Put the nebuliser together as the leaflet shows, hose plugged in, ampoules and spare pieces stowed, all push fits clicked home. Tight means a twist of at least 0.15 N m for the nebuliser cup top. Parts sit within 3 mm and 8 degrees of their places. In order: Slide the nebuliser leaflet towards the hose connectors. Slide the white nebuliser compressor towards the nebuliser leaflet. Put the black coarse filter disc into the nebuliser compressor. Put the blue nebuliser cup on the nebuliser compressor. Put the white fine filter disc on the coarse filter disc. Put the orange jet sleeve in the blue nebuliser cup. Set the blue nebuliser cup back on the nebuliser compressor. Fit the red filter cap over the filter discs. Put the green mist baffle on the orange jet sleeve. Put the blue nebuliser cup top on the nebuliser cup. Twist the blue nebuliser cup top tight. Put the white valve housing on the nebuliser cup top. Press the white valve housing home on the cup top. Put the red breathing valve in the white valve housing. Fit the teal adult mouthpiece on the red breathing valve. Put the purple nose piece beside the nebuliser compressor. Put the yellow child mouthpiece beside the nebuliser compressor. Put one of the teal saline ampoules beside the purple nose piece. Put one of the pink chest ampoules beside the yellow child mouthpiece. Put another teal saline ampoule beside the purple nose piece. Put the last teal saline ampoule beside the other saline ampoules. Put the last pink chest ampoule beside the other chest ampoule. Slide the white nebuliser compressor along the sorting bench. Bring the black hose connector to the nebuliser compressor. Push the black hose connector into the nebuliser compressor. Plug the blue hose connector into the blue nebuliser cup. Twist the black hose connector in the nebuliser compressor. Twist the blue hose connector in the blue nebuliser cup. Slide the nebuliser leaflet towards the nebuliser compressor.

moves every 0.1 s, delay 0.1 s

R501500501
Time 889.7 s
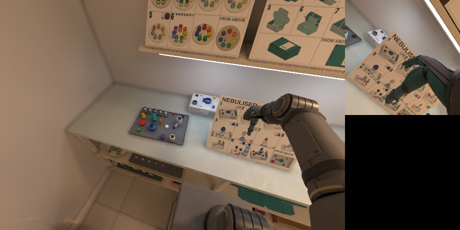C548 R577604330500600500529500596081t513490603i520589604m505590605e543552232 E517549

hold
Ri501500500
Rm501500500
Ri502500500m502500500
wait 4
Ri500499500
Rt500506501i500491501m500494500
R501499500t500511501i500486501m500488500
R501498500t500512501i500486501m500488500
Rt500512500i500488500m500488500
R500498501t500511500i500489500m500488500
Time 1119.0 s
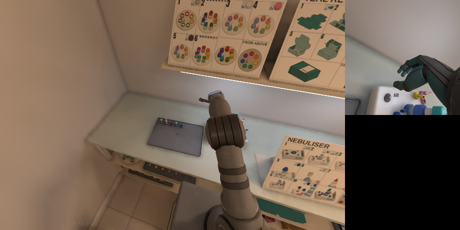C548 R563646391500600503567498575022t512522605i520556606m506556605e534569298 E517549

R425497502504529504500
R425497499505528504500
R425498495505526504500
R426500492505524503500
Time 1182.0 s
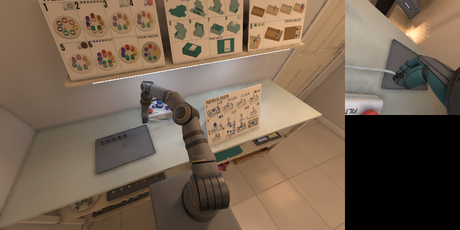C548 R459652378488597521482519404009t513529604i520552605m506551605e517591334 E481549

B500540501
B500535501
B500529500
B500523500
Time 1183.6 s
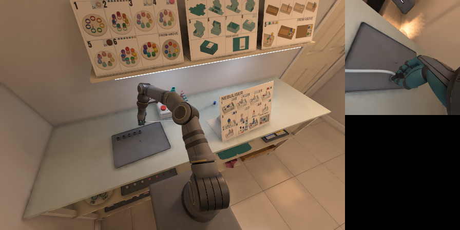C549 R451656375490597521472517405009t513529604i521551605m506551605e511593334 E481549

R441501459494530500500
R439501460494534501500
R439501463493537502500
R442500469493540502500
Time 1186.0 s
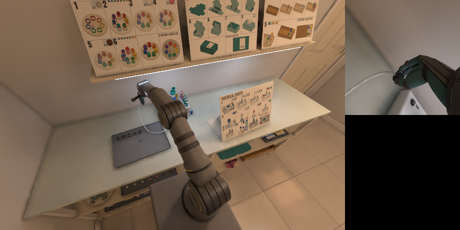C549 R450648415504600502457500590009t513529604i521551605m506551605e498582324 E481549

R559505541501528499500
R554508534501524499500
R548511527500518499500
R538512519500513500500
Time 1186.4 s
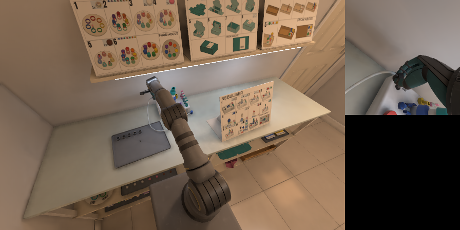C549 R468650427505600501485500599009t514529604i520551605m506550605e500590329 E481549

R528511513500508500500
R518508507t501518494i498489496m499492496
Rt500514495i498491497m499493497
hold
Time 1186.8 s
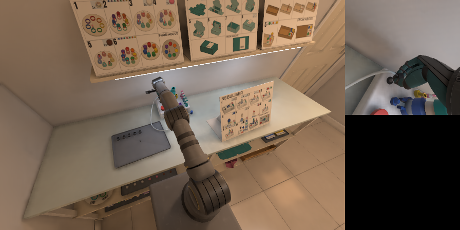C549 R476653431505600500494501600010t514529604i520551605m505550605e503595332 E481549

Rm500494497
hold
hold
hold
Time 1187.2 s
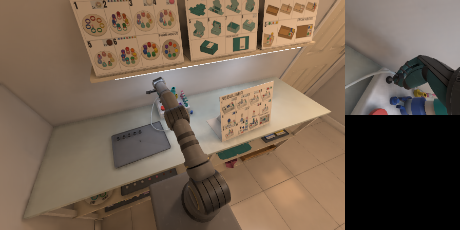C549 R477654432505600500494500600010t514528605i519552605m505550605e503595332 E481549

R500502501500501501500
R500504501500501502500
R500506501500502503500
R500507501500502503500
R500507501500501503500
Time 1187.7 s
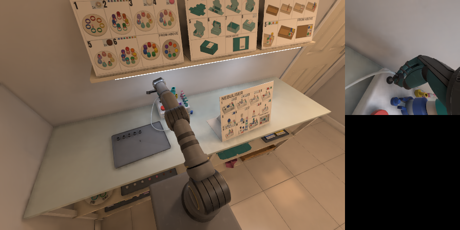C549 R477655432504600500495500600010t514528605i519552605m505550605e503596332 E481549

R500508500
R500509500t499515495
R500510500
R500509500
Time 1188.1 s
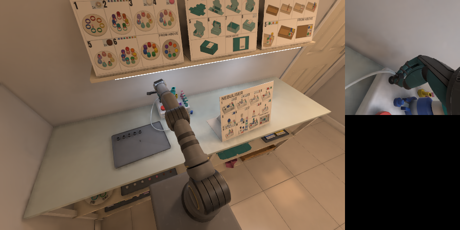C549 R477657432501600500496500600010t514528604i519551605m505550605e503596332 E481549

R501508501t500517494m500493497
Rt501520493i499490496m500492497
R501506501t501522491i499489495m500491496
Ri499489496
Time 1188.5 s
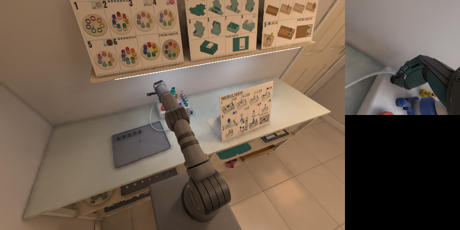C549 R476659432501600500496500600010t513528605i519551605m505550605e503597333 E481549

hold
hold
R501506500t504531484i497485493m498487493
R501507500t505536481i497483492m498484492
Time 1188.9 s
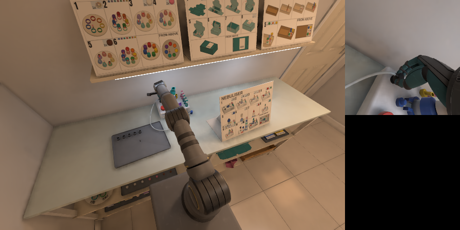C548 R476659432501600500496500600010t512528604i520550604m506550605e503598333 E481549

R501509501t505536480i497482491m499484491
R501510501m500484491
R502511501
R501512501
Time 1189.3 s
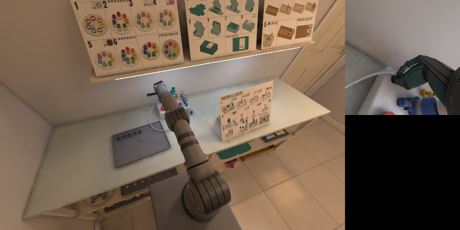C548 R476659432501600500496500600007t512529604i519550604m501547603e503598333 E481549

R498513501i496481491m499488493
R497514500m497488494
Rt507537478i498484493m496486493
Rt510533481i500483493m497487494
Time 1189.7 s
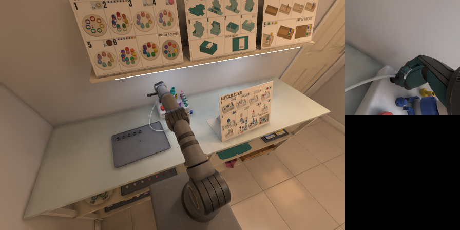C548 R477660433501600501496499600003t508532603i516549604m507546602e503599333 E481549

Rt510526484
Rt510524485
R495501497m498486493
R495498497m498486492
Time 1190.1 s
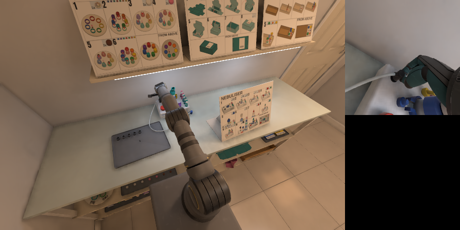C549 R477662433501600501497499600000t508541600i514546603m506547603e503599333 E481549

R494494498
R494492498t508522486m499485492
R494492498
hold
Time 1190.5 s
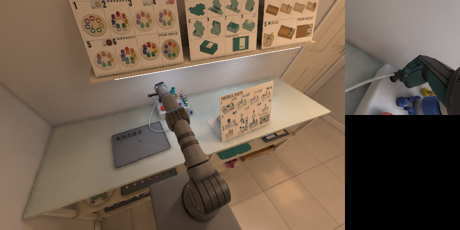C549 R477661432501600500497500600000t509542599i514546603m506547604e503598333 E481549

Rt508523486
hold
hold
Rt508522485i502486494m498484491
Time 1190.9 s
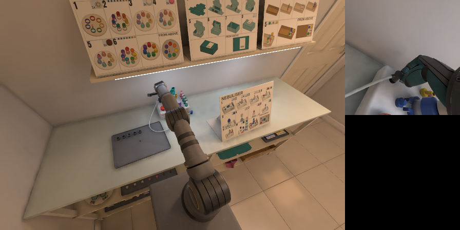C548 R481657431501600500496500600000t509544599i515546603m506547604e508595331 E481549

Rm498483491
R499498498t508518488i502487494m498486492
R500499499t504501498i503498498m499497497
R502499499t502480504i502511501m498509500
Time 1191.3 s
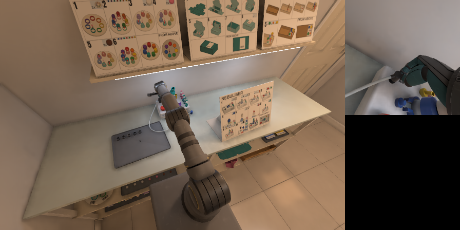C548 R481657431501600500496500600000t511544599i517545603m508548605e508595331 E481549

R503499500t501472505i502516502m497514501
R504499500t501469505i502518502
Rt503472503i502510501
Rt502486501
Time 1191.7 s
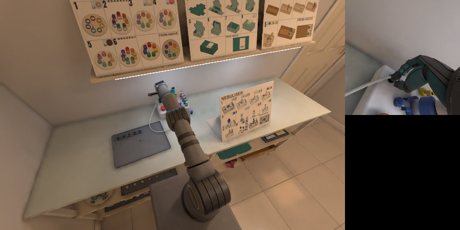C549 R478660433501600500496500600024t512523604i519559605m506560605e504598333 E481549

Rt500499500
Rt499505500
hold
Rt500504500
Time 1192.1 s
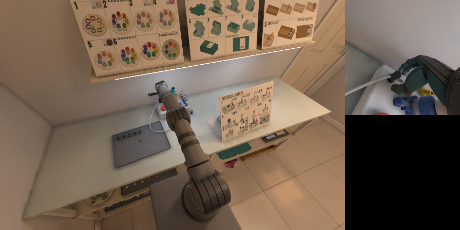C549 R479660433501600500496500600037t513513604i520563605m506563605e504598333 E481549

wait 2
Rm500499500
R501499500t501509499i499495500m500495499
R500498500t500501500i500498500m500498500
R500497500t500509498i499495499m500495498
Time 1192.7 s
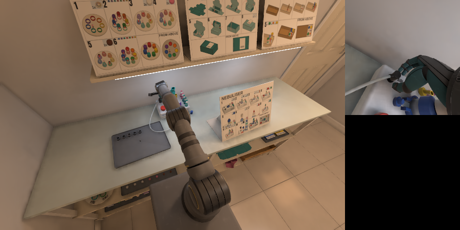C549 R479660433501600500496500600028t513520604i520561605m506560605e504598333 E481549

R500492500t499498500i500501500m500501500
R501487500i500501500
R501482500
R501481500
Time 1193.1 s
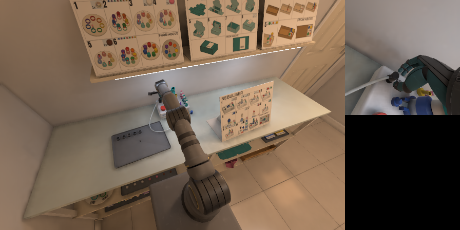C549 R479657433501600500496500600028t513520604i520560605m506560605e504597333 E481549

R501485500
hold
hold
hold
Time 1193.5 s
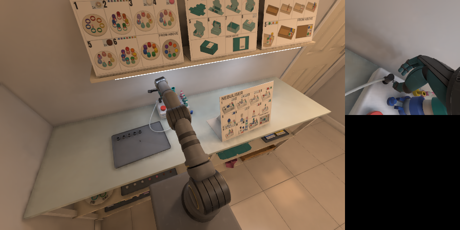C549 R479653433501600500496500600029t512519604i520561605m506560605e504595332 E481549

hold
R499499499t500501500i500498500m500498500
R498499499500499500500t500504500i500496500m500495500
R497499498500497500500
R496499498500496500500i500496500m500495500
